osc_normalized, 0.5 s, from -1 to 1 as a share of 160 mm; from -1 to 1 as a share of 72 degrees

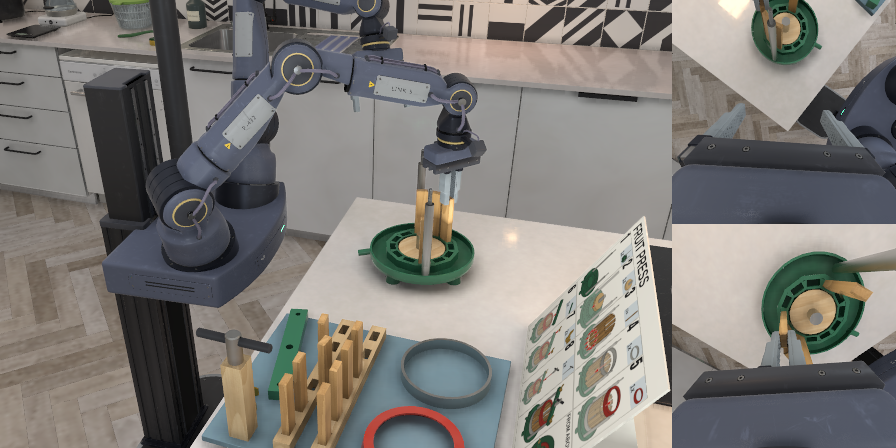R 570 0 148, 0 0 -100, -75 -66 0, 10. L 392 186 275, 19 -36 -91, -88 -48 1, 110. Base. Camera 643 -1271 789, -21 85 -49, 97 24 -1

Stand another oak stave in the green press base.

[0.000, -0.001, 0.003, 0.000, 0.000, 0.000, 0.54, 0.000, 0.000, 0.000, 0.000, 0.000, 0.000, -1.00, 0.000, 0.000, 0.000]
